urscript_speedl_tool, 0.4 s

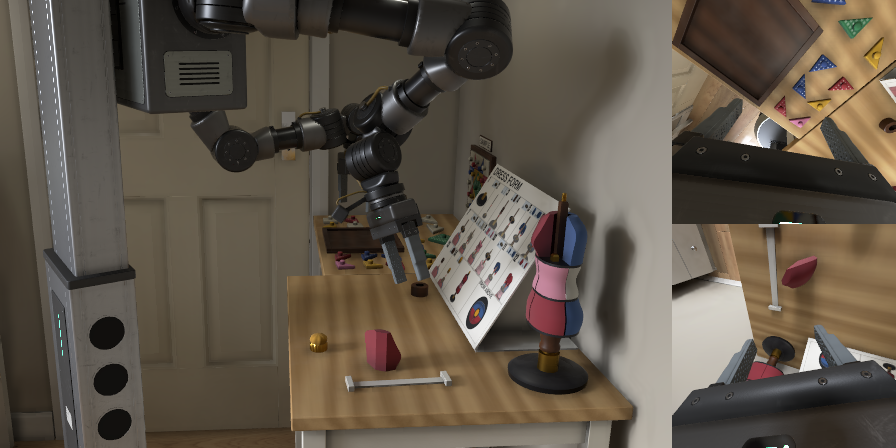R 129 396 1129, 31 91 -29, -32 38 87, 81. L 54 415 1724, 0 100 0, 53 0 -85, 110. Base. Camera 556, 0 26 96, 100 -1 0

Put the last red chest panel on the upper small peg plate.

speedl(in_tool([0.116, 0.099, 0.050, 0.16, 0.22, -0.29]), a=5) # right
rq_move(67) # right
speedl(in_tool([0.000, 0.000, 0.000, 0.00, 0.00, 0.00]), a=5) # left
rq_move(0) # left
set_base([0.000, 0.000, 0.000])
